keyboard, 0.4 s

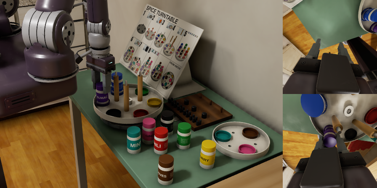R -137 593 1124, 0 100 -1, 76 0 -65, 41. L -182 503 1368, 1 100 0, -8 0 -100, 60. Base. Camera 704, 0 48 88, 100 0 0

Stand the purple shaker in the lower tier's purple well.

R> f1 z14
